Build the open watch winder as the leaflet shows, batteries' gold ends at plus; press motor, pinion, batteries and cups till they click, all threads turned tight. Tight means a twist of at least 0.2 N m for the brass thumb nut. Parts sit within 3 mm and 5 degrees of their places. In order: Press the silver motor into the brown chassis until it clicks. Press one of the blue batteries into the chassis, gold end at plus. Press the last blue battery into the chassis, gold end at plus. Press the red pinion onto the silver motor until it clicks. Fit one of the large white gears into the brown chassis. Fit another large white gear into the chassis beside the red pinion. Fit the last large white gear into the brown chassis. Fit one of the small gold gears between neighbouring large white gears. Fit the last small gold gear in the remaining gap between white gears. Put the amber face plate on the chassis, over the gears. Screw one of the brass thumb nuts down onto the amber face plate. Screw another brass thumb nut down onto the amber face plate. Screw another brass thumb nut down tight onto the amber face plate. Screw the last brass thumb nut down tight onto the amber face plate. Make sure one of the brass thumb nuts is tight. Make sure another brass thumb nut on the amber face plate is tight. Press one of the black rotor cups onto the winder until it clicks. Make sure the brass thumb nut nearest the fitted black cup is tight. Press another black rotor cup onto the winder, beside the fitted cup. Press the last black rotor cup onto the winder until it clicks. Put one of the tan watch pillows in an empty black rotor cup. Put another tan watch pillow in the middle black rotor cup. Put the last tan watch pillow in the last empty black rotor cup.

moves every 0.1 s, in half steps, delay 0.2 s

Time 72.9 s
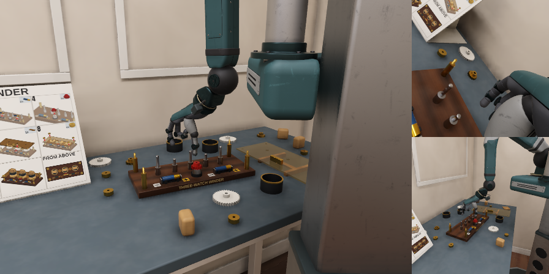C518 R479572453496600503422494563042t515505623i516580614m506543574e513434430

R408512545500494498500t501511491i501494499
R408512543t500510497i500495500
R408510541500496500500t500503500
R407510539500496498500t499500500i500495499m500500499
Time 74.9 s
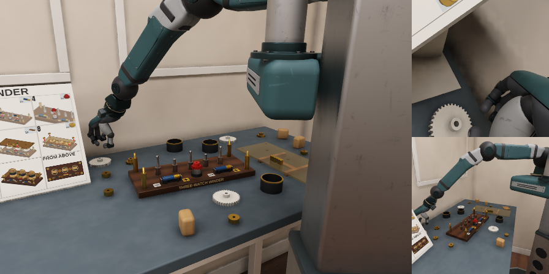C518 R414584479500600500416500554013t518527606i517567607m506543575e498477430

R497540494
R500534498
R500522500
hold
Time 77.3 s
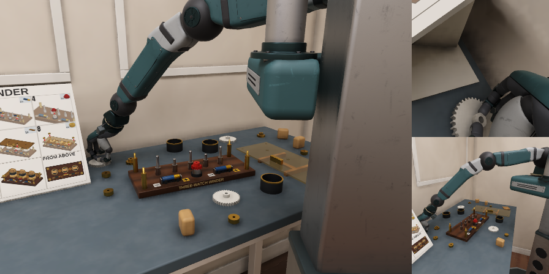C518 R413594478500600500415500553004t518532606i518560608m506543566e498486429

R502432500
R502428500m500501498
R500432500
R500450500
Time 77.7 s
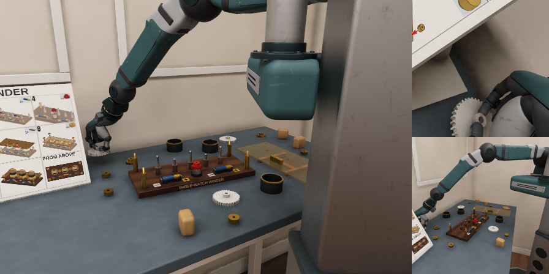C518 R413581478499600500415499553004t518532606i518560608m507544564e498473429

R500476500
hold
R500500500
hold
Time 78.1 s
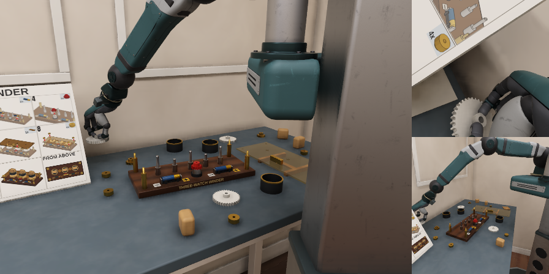C518 R413575478500600500415500553005t518532606i518560608m507544563e498467429

R500494500
R500484500e500484500
R500468500e500466500
R500452500e500452500
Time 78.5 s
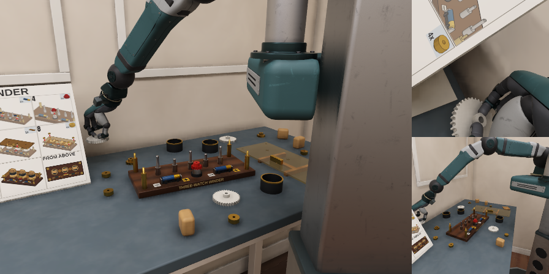C518 R413573478500600500415500553005t518532606i518560608m507544563e498466429

R502446498e500446500
R502444500e502444500
R500444500e502446500
R500452500e500454500
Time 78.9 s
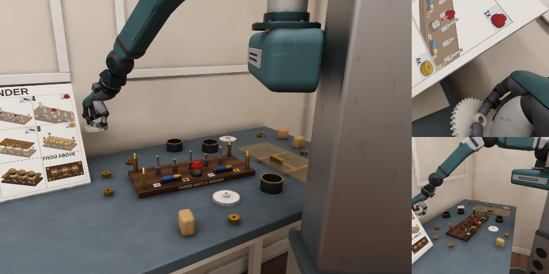C518 R413562477500600500415500553005t518532606i518560608m507544563e498454429

R500468500e498466500
R500486500
hold
hold
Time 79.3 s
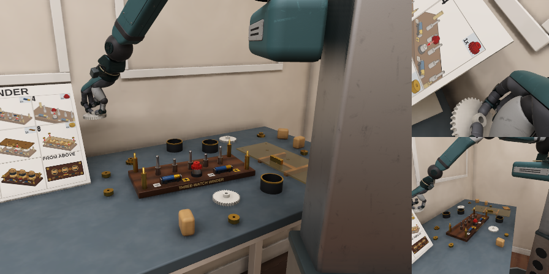C518 R413555478500600500415500553005t518532606i518560608m507544563e498447429

hold
hold
E501500
E517495
E546487
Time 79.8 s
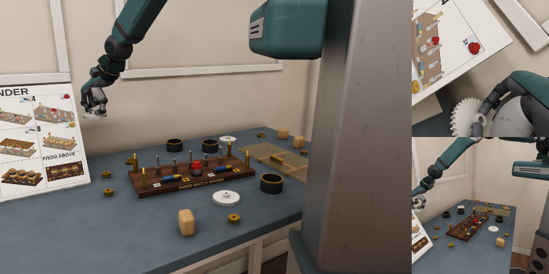C518 R413555478500600500415500553005t518532606i518560608m507544563e498447429

E579477
E602471
E607470
E590474
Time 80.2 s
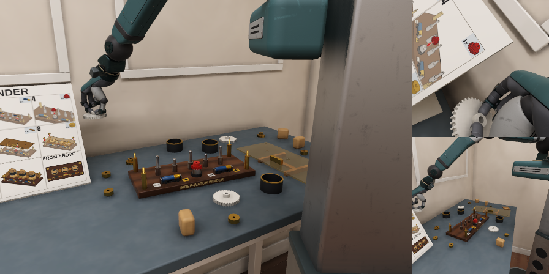C518 R413555478500600500415500553005t518532606i518560608m507544563e498447429

E558483
hold
hold
hold
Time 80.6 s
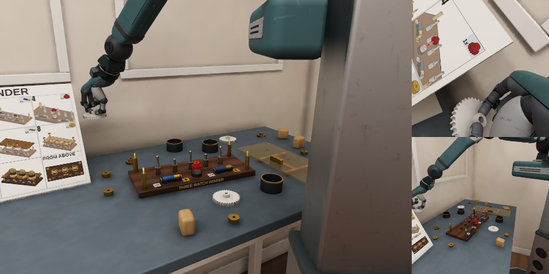C518 R413555478500600500415500553005t518532606i518560608m507544563e498447429

hold
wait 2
R520504488
R544512474
R564516462
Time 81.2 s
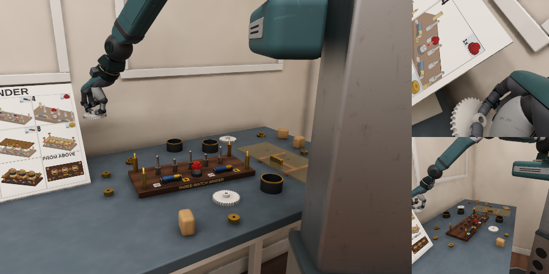C518 R413555477500600500415500553005t518532606i518560608m507544563e498446429

R577520455
R584524450500500500500
R587524449
R588524447
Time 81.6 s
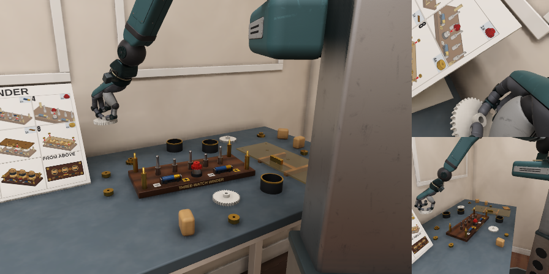C518 R428559469499600500415499553005t518532606i518560608m507544563e500436428

R588526447
R588526447
R587526449
R583524452
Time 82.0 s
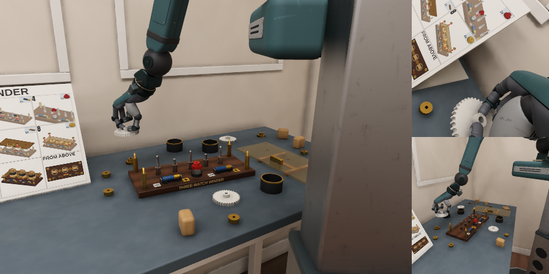C518 R446565458499600501415499553005t518532606i518560608m507544563e502430427

R574524456t499504498i501493496m500501500
R554526468
R533528481
R514520491
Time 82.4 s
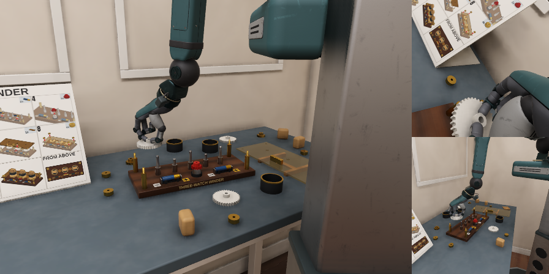C518 R463570448499600501415499553005t517532607i518560608m506545563e502431428

hold
R500500500500500500500
hold
hold
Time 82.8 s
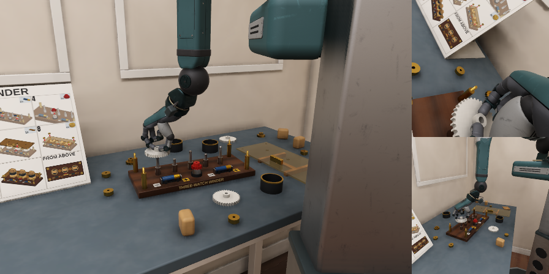C518 R466573446500600501415499553005t517532607i518560608m506545563e501433428

R499504502500502500500
R497508501499502502500
R498510499
R501512498
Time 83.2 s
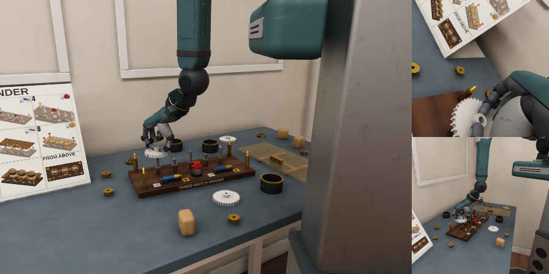C518 R466574446499600500416499554005t517532607i518560608m506545563e501434428

R500512500
R500510500
R500510500
R500510500
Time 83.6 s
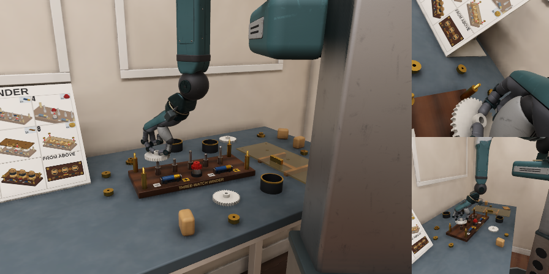C518 R466577446499600500416499554005t517532607i518560608m506545563e500437429

R500512500
R500512500
R500510500
R500510500
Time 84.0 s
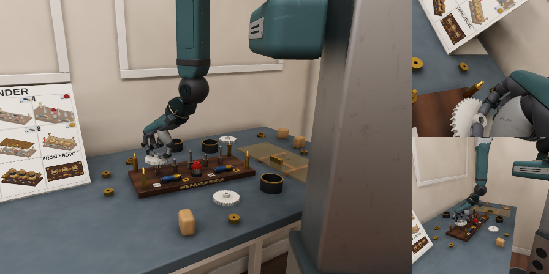C518 R466579446499600500416499554005t517532607i518560607m506545563e500439429

R500512500
R502512501
R502510501
R500510500
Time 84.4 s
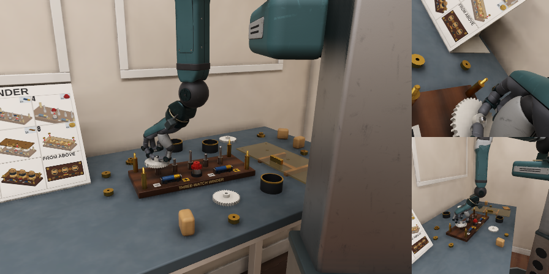C518 R466582446499600500416499554005t517532607i518560607m506545563e499442429

R500512500
R500510500
R500506500
hold
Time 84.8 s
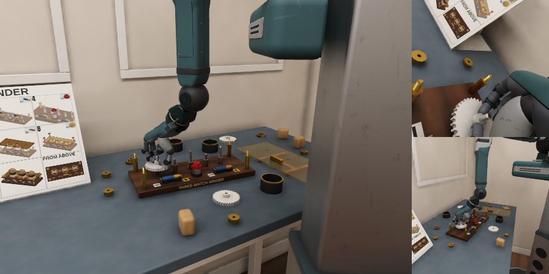C518 R466584446499600500416499554005t517532607i518560607m506545563e499444429

hold
Rt501502499i501497498
Rt500501500i500499500
Rt500498500i500502500
Rt499495501i499504500
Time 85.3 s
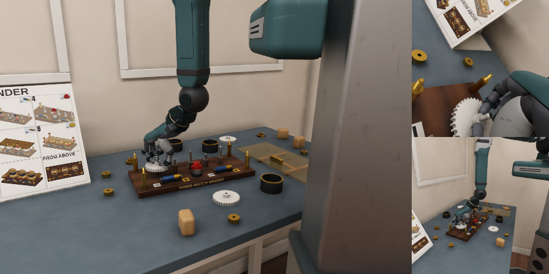C518 R466584446499600500416499554005t517532607i518560607m506545563e499444429

Rt499493501i499507500m500499503
Rt500493500i499506500m500499506
Rt500494500i499505500
Rm500500506
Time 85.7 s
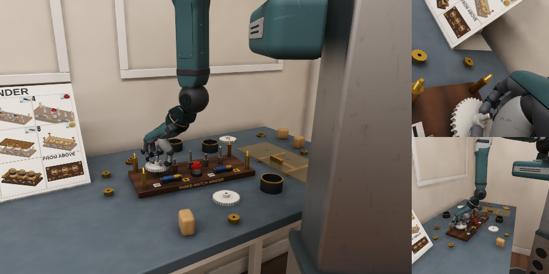C518 R465584446499600500416499554012t516527607i518565607m506545564e499444429

Rt501498500m500500502
Rt500501500i500499500m500499505
Rt500504499i500497499m500499502
Rt500503499m500500499
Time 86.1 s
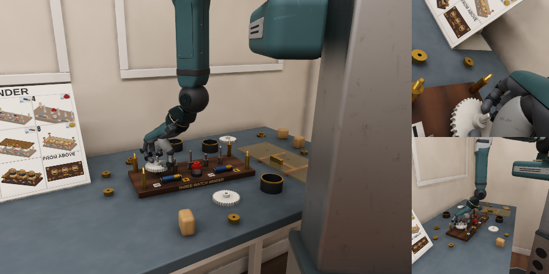C518 R466584446499600500416499554018t517523606i517568607m506544570e499444429

Ri500498500m500500497
R501488503t500500501i499501501m500500502
R500466504500502500500m500500502
R503454520500506500500i500502501m500500504
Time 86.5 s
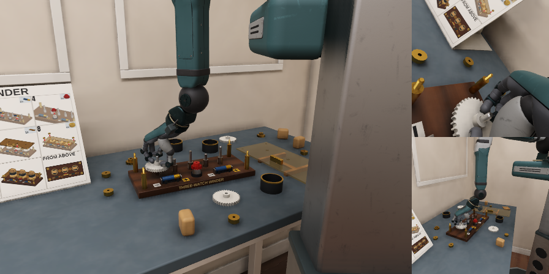C518 R466584446499600500416499554013t517526605i518566607m506544570e499443429

R511462551500512500500
R517476582500516500500
R524494599500520500500
R529502602500522500500
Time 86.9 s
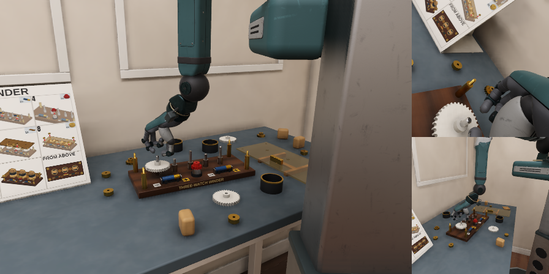C518 R467576453499600500419499559014t517526607i517568608m506543574e504436434

R535506603500522500500
R541506602501520498500
R546506600501520498500
R550504600500520500500
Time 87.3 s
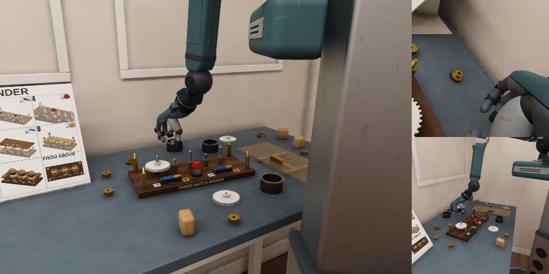C518 R473577475499600500430499571014t517526607i517568608m506543575e512439444

R555504596500520500500
R559504593500520500500
R562504591500520500500
R566506588500520500500
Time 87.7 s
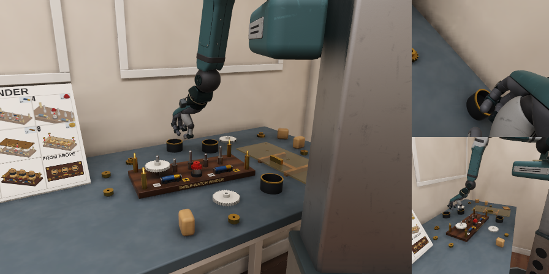C518 R483578495500600500441500581014t517526607i517568608m506543575e522442453

R570506585500518500500
R573504583503518499500
R577504580500518500500
R580504575500518500500
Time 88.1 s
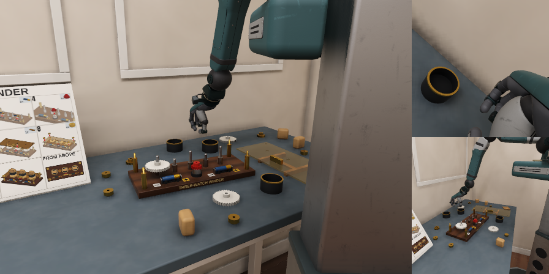C518 R497579514500600499454500589014t517526607i517568608m506543575e532446460

R584504572500518500500
R584504568500518500500
R580504562502516501500
R569508549502514501500
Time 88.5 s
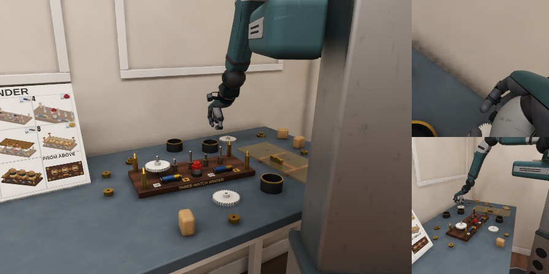C518 R514580530500600499467501594014t517526607i517568608m506543575e543450465

R548518533500510500500
R529520518
R512512507
hold
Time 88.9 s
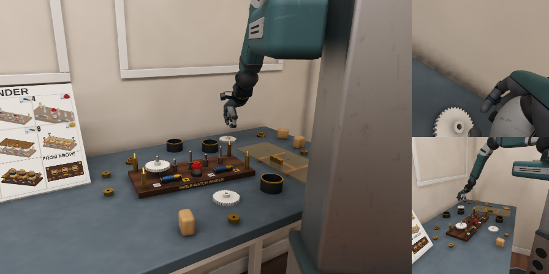C518 R526583539500600499475501597014t517526607i517568608m506543575e549456467

hold
R489512499502498501500
R480526498502496501500
R483536498
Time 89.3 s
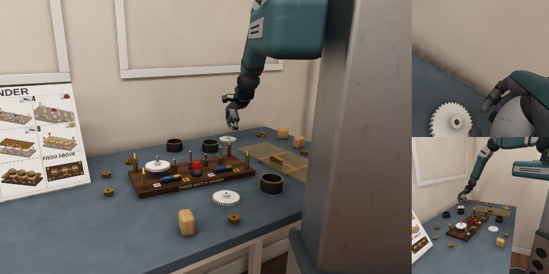C518 R527584539500600500475500597014t517526607i517568608m506543575e549457467

R490540497502498501500
R496536498
R498526499
R498514499
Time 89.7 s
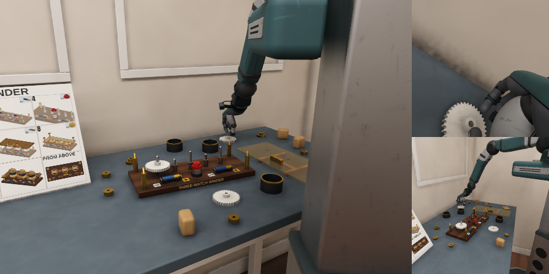C518 R523592539500600501474499596014t517526607i517568608m506543575e548466466

hold
hold
hold
Rt501505500i501495500
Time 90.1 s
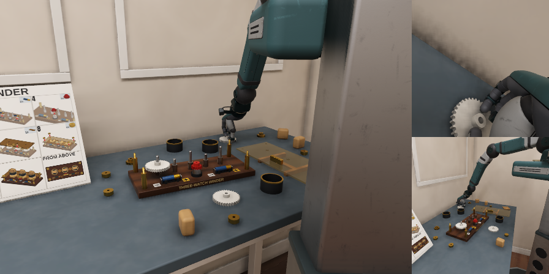C518 R523594539500600501473499596014t517526607i517568608m506543575e547468466

hold
Ri500495500
Ri500495500
Rt500502500i500495500
Ri500499500
